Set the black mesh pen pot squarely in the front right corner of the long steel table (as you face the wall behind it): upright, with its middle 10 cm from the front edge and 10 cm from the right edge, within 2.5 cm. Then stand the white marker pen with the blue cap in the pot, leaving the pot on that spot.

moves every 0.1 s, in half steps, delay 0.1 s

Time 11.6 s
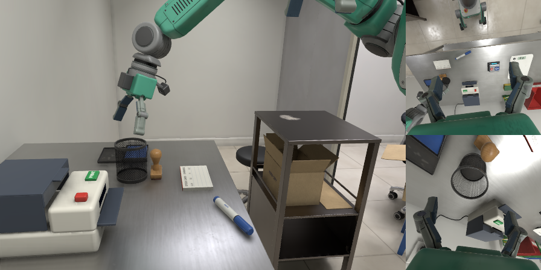C519 R455557431472594480559500419116e539455438 L541492373500600500524500403116e599423311

R521546539
R510560524
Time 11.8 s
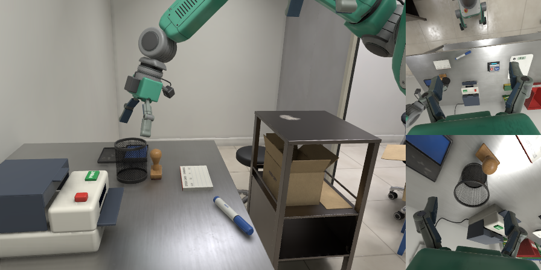C519 R458561436472594480559500419116e539454442 L542492373500600500524500403116e599423311

R495562502
R488554489
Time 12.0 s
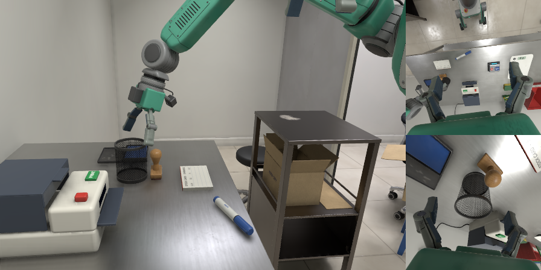C519 R457570438472594480559500419116e535461446 L541492373500600500524500403116e599423311

R489544487500500500461
R492530489
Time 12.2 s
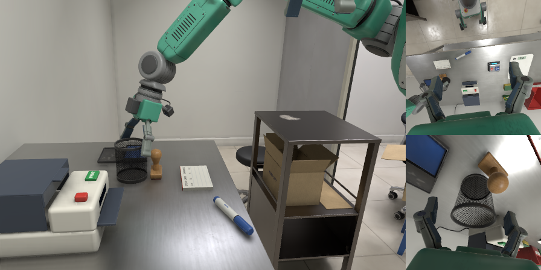C519 R456576437473594480559500419116e533466445 L541492373500600500524500403116e599423311

R497522494 L505496498
R500510496
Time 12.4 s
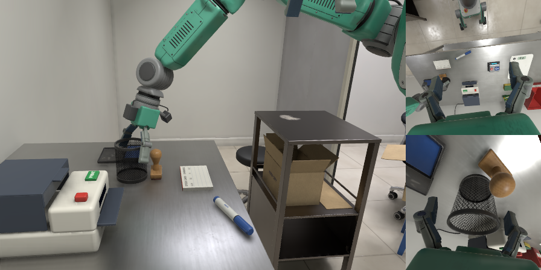C519 R455579436473594480559500419109e533469445 L541492373500600500524500403116e599423311

hold
R503496499
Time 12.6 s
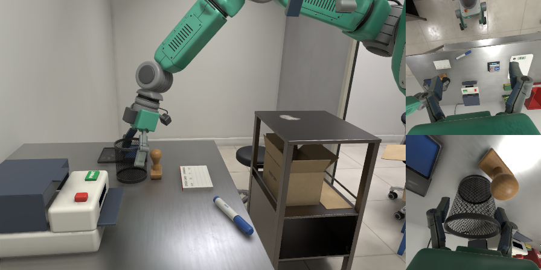C519 R455579436473594480559500419082e532469445 L541492373500600500524500403116e599423311

hold
hold
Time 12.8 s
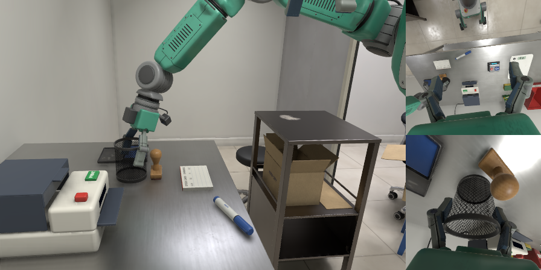C519 R455579436473594479559499419082e532469445 L541492373500600500524500403116e599423311

R503496499500500500492
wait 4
R504494497
R506492497
